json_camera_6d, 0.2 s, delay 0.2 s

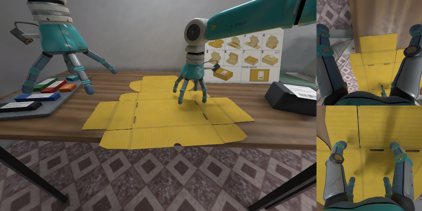R 125 -46 452, 1 83 56, -64 44 -63, 121, tips 0 -69 124, 66 0 125, 0 65 125, -65 0 125. L -206 -59 291, 0 83 56, -68 -41 61, 126, tips 0 95 108, 95 0 108, 0 -95 108, -95 0 108. Base. Head 2 34. Camera 1029, 0 -83 -56
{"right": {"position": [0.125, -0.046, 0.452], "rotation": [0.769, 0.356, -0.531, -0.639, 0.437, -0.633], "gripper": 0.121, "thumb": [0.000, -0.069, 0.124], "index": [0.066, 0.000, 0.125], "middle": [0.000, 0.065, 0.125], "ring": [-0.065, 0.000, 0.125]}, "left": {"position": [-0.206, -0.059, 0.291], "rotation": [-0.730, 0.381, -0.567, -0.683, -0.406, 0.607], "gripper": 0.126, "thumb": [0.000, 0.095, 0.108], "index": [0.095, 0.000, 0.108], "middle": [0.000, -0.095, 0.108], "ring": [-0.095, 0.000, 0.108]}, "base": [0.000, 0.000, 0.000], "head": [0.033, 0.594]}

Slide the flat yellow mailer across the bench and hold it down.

{"right": {"position": [0.126, -0.047, 0.452], "rotation": [0.768, 0.357, -0.531, -0.640, 0.437, -0.632], "gripper": 0.126, "thumb": [0.000, -0.074, 0.123], "index": [0.075, 0.000, 0.122], "middle": [0.000, 0.075, 0.122], "ring": [-0.075, 0.000, 0.122]}, "left": {"position": [-0.206, -0.059, 0.291], "rotation": [-0.731, 0.380, -0.567, -0.682, -0.406, 0.608], "gripper": 0.126, "thumb": [0.000, 0.094, 0.107], "index": [0.096, 0.000, 0.108], "middle": [0.000, -0.096, 0.108], "ring": [-0.096, 0.000, 0.108]}, "base": [0.000, 0.000, 0.000], "head": [0.032, 0.594]}
